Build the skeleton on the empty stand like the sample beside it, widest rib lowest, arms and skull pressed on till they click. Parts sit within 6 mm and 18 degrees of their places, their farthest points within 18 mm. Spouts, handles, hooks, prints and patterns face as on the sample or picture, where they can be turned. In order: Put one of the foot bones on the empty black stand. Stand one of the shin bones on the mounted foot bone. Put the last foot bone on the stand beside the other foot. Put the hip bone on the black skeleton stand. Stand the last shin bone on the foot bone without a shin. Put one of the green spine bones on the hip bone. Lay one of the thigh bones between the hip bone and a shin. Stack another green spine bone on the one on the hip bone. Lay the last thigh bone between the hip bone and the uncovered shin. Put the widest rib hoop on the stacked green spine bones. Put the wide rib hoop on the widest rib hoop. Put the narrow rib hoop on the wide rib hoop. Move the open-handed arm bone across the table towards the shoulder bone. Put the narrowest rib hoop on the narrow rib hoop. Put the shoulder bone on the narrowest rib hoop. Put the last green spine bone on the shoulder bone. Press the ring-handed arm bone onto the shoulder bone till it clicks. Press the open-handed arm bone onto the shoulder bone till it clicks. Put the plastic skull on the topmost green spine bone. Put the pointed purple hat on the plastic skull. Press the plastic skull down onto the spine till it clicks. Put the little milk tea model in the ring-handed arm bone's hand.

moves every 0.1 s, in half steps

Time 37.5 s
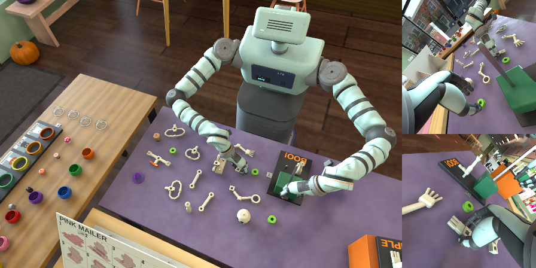C556 R520771386499600500581501441020t513524604i518557605m503557605e454729455 L563736341500600500600500492029t513481605i518440605m503440606e640710382

Rt502517495i499489497m501494498
Rt501514496
Rt499503501i500495500m500495501
Rt498503502
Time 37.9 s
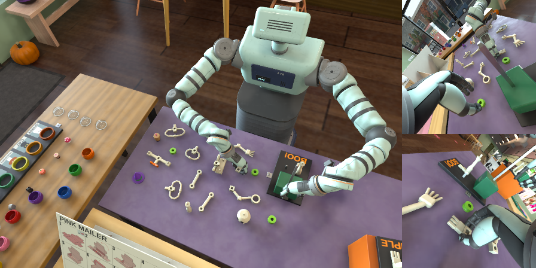C556 R520771386499600500581501441016t513526604i517555605m504555605e454729455 L563736341500600500600500492029t513481605i518440605m503440606e640710382

Rt498503501
Rt498505501
R499500503t498510499
Rt499515497i500496500
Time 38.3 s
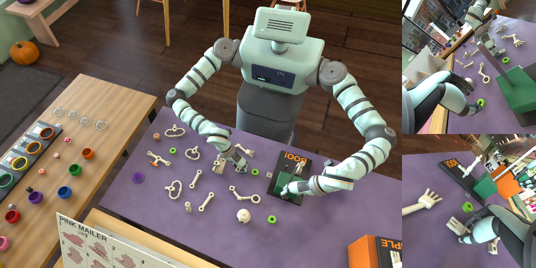C556 R521770386499600500581501441016t512525607i518554605m503554606e454729455 L563736341500600500600500492029t513481605i518440605m503440606e640710382

Rt498512497m500496499
Rt498509498
Rt497506498
Rt496503498i500495499
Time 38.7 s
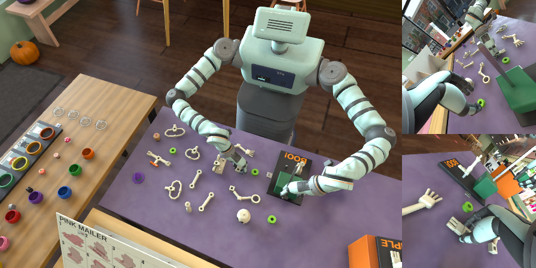C556 R520770386499600500581501441016t511525606i518554606m503554607e454729455 L563736341500600500600500492029t513481605i518440605m503440606e640710382

Rt496502498
hold
Rt499508498i500497500
R499498503
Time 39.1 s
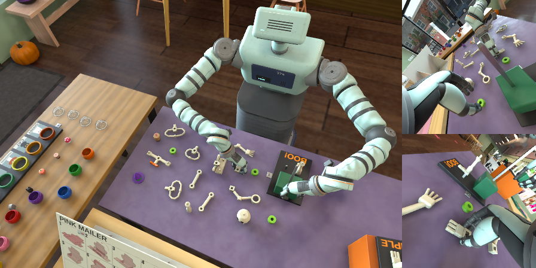C556 R520771386499600500581500441017t507523605i518551606m503553606e454729455 L563736341500600500600500492029t513481605i518440605m503440606e640710382

R505488502
R514476503
R533468502500498500500
R552466501500496500500
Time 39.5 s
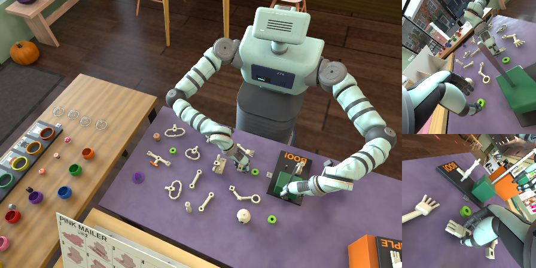C556 R524767386499600500581501442016t507524605i518552607m503554607e456727452 L563736341500600500600500492029t513481605i518440605m503440606e640710382

R571468501500492500500
R584472502500488500500
R591478502499488498500
R592480501499488498500
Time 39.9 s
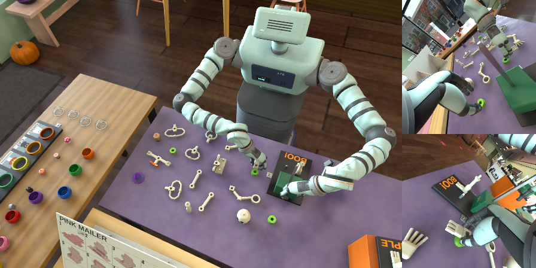C556 R539762386499600500585501447016t507524605i518552607m503554607e465724443 L563736341500600500600500492029t513481605i518440605m503440606e640710382

R592482501500486500500
R591484502500486500500
R582488503499490498500
R572494502499492498500
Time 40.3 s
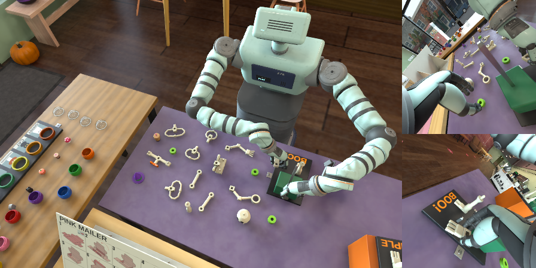C556 R560759386499600501590501456016t507524605i518552607m503554607e480722434 L563736341500600500600500492029t513481605i518440605m503440606e640710382

R555500503
R537502503497498499500
R519504504
R505502502
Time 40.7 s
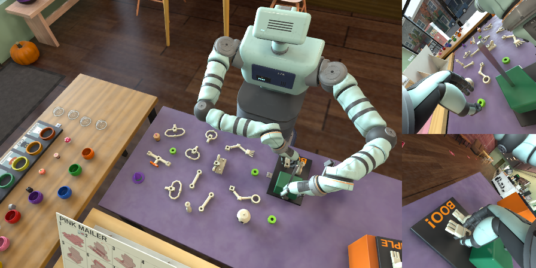C556 R571760386500600500591500459016t507524605i518552607m503554607e487722431 L563736341500600500600500492029t513481605i518440605m503440606e640710382

hold
R499498503
hold
hold
hold
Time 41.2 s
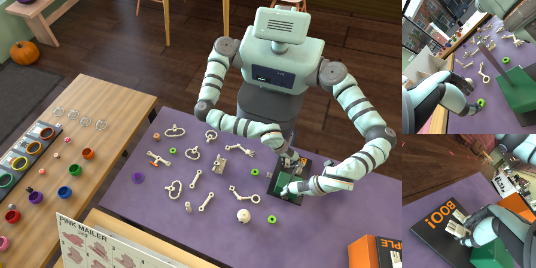C556 R571760386500600500591500459016t507524605i518552607m503554607e487723431 L563736341500600500600500492029t513481605i518440605m503440606e640710382

R500498504502510499500
R500498504504522500500
R501498504504526500500
R501500502502524499500
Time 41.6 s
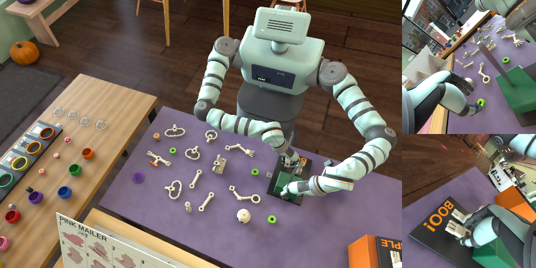C556 R571760386500600503585501447016t507524605i518552607m503554607e487722431 L563736341500600500600500492029t513481605i518440605m503440606e640710382

R501500502500514500500
R499502503
R499504503
R499504503
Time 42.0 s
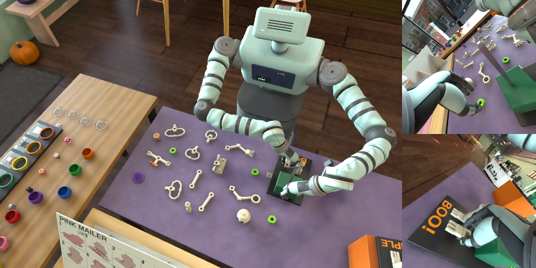C556 R571761386500600503581502442016t507524605i518552607m503554607e487722431 L563736341500600500600500492029t513481605i518440605m503440606e640710382

R500504504
R500506504
R499508503
R499510503
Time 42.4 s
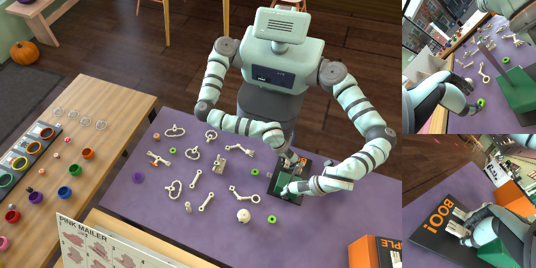C556 R571763386500600503581502442016t507524605i518552607m503554607e487723431 L563736341500600500600500492029t513481605i518440605m503440606e640710382

R499512503
R499512503
R499510503
R499508503
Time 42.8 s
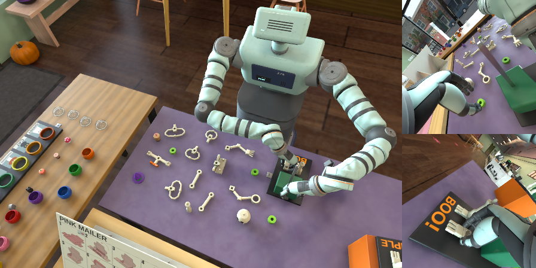C556 R571767386500600503581502442016t507524605i518552607m503554607e487725432 L563736341500600500600500492029t513481605i518440605m503440606e640710382

hold
hold
hold
Rt501504499i500499499m500498499 Lt500505500i500495500m500495500
Rt501500500i500499500m500499500 Lt500507500i500493500m500493500
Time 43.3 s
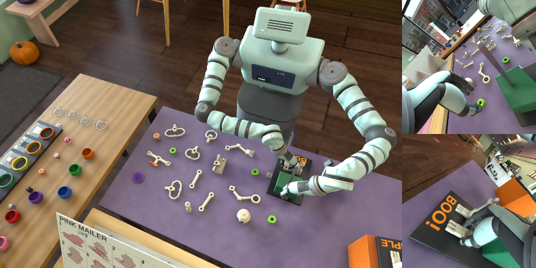C556 R571767386500600503581502442017t507523605i518552606m503554607e487726432 L563736341500600500600500492031t512482605i518439605m503439606e640710382

Rt500499500i500501500m500501500
Rt500499500i500502500m500502500
Rt500498500i500503500m500503500
Rt500497500i500503500m500504500
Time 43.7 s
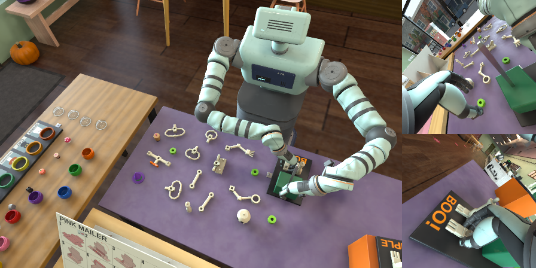C556 R571767386500600503581502442021t507521605i518554606m503555606e487726432 L563736341500600500600500492042t512488605i518433605m503433606e640710382

Rt502494499i500508499m500509499
Rt504494499i499509499m500512499
Rt504496499i499507499m501508499
Rt503499500i500503500m500501500
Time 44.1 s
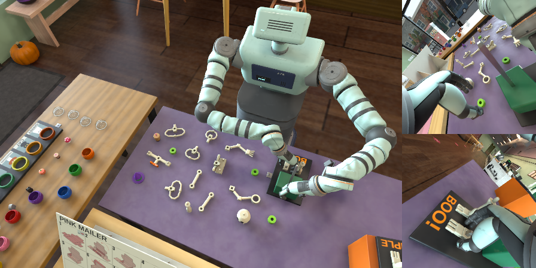C556 R571768386500600503581502442036t511515605i518563605m503566605e487726432 L563736341500600500600500492042t512488605i518433605m503433606e640710382

Rm500497500
Ri500499500m500496500
Rm500498500
hold
R497490503
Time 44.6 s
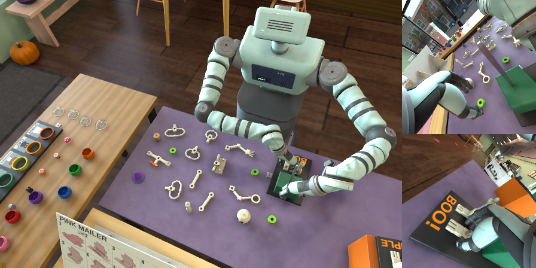C556 R571768386500600503581502442034t512516605i518562605m503562605e487726432 L563736341500600500600500492042t512488605i518433605m503433606e640710382

R491476504t501500500
R476464505500502500500
R457458506500506500500
R438454507500512500500
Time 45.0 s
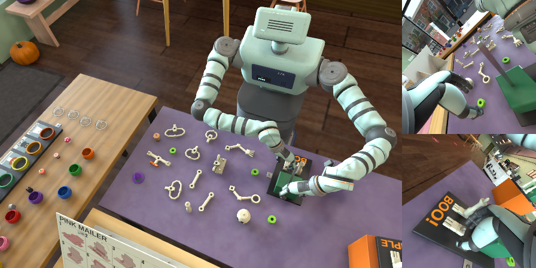C556 R568762386500600503581502441034t513516605i518562605m503562605e482722433 L563736341500600500600500492042t512488605i518433605m503433606e640710382

R420454509500516500500
R411458509500518500500
R405462504500520500500
R404466496501524502500
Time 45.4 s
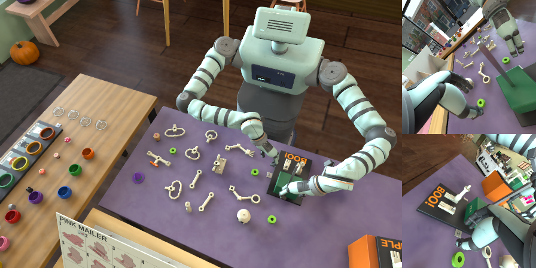C556 R547752387501600502571501430034t513516605i518562605m503562605e467716439 L563736341500600500600500492042t512488605i518433605m503433606e640710382

R405468487501526502500e448486537
R406472478500526500500e456490536 L493498509
R406478468500526500500 L477498519
R408480461501528502500 L459500533
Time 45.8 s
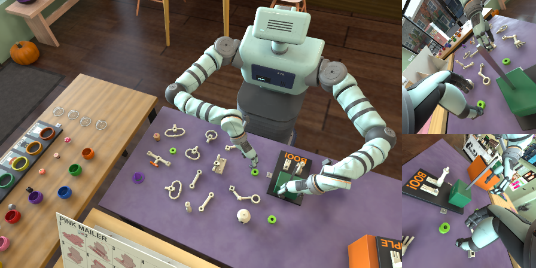C556 R526747382501600502556501417034t513516605i518562605m503562605e456712447 L561736343500600500600500492042t512488605i518433605m503433606e640710381

R411482457499530503500 L443502546
R414484454498528501500 L433502554
R416486449498528501500 L427502560
R417486446498528501500 L423502562
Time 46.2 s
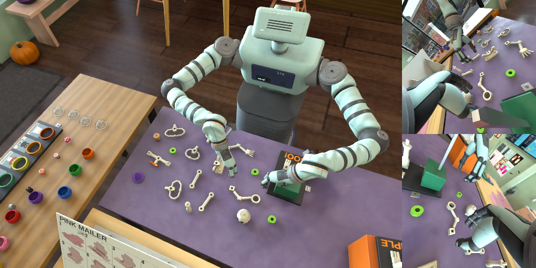C556 R507744371501600502536501407034t513516605i518562605m503562605e453709450 L546738354501600500600499493042t512488605i518433605m503433606e633711380

R419488445499528503500 L421502563e447500490
R420490443499526503500 L421502563503500501500
R422492442498526501500 L422504564504502500500
R422496442496524501500 L421506563509506501500
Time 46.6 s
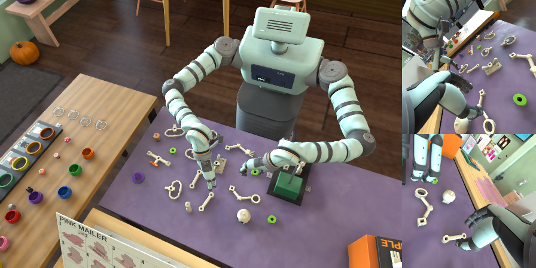C556 R488742358501600502516502401034t513516605i518562605m503562605e455708448 L529739367501600502600499492042t512488605i518433605m503433606e621711378

R422500442497522503500 L422506560515512501500
R427506444499520503500 L424512559521516498500
R436516452499516503500 L424518557525518497500
R452522465497510503500 L425528557525518497500
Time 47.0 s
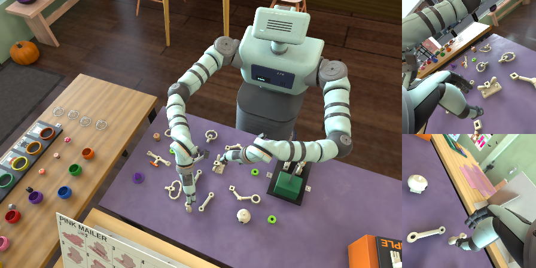C556 R472744346501600502502501400034t513516605i518562605m503562605e462708442 L511742381504599517598499481042t512488605i518433605m503433606e602714380

R471528479499506503500 L431540554524518495500
R486524491499504503500 L443550546522516496500
R497512499 L457558534518512497500
R504502500498500501500 L474556521512510498500
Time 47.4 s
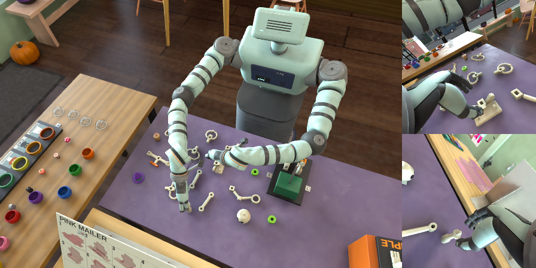C556 R467750342500600501498501400034t513516605i518562605m503562605e466710439 L498754391511594532595500469042t512488605i518433605m503433606e585720387

R505498502 L489546511506506498500
L498530505502502499500
L501512504
L503502501
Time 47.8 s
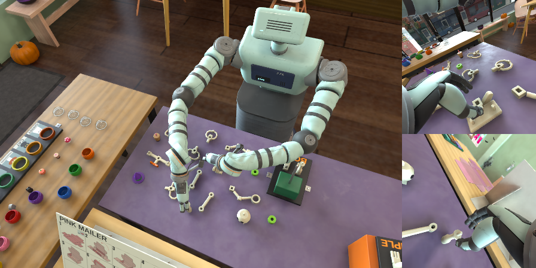C556 R467750342500600501498501400034t513516605i518562605m503562605e466710439 L496761392513593535594500466042t512488605i518433605m503433606e581724390

hold
hold
hold
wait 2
R506496504 L507496502
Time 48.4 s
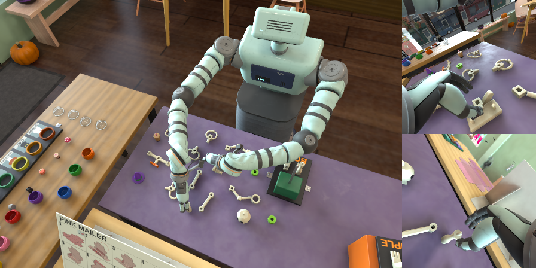C556 R467750342500600500498500400034t513516605i518562605m503562605e466710439 L496762392513593535594500466042t512488605i518433605m503433606e581724390

hold
R504496505
hold
hold
L504510505t500496500i500502500m500503500
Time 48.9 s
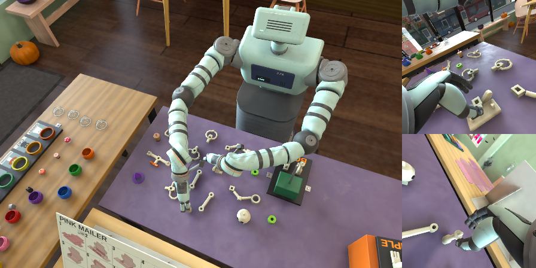C556 R468750342500600500499500400034t513516605i518562605m503562605e466710439 L497762392513593535594500466042t512488605i518433605m503433606e581724389

L505524507503502501500t500494500i500505500m500506500
L504524505t500494500
L503518503t500496500i500505500m500505500
L503510503t500494499i500504499m500502499
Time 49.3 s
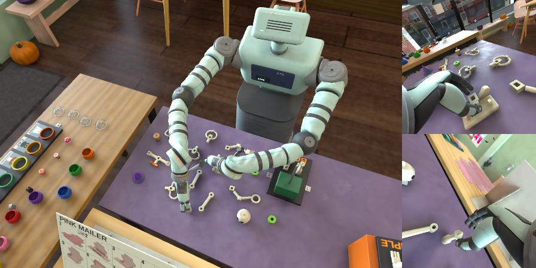C556 R468750342500600501499501400034t513516605i518562605m503562605e466710439 L497767393513592536594500465031t513482605i518438605m503439606e581727390

L503504501t500499500i500502500m500501500
hold
Lt500501500
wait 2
Lt501492500i500506500m500506500
